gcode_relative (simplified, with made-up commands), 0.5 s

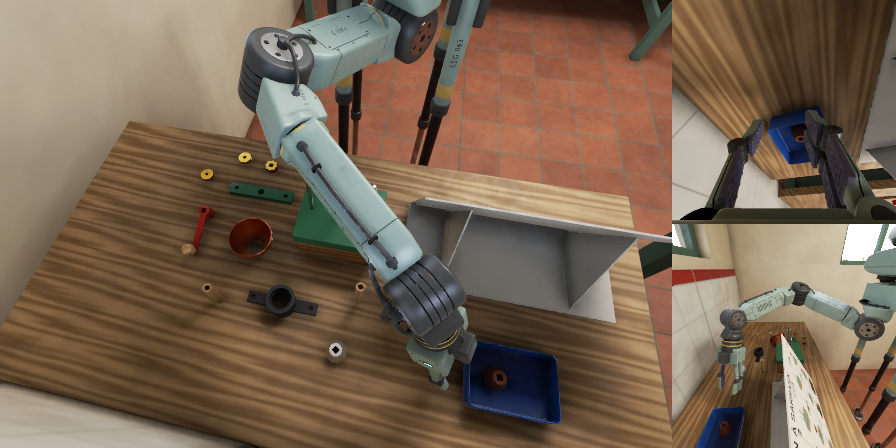R 828 162 96, 13 35 -93, -95 32 -1, 52. Base. Camera 932 11 725, -45 -11 -89, -19 98 -2

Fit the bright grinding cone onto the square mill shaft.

G91 G1 X2.4 Y-113.6 Z0.3 A-0.1 B-0.2 C-14.9 S51.9
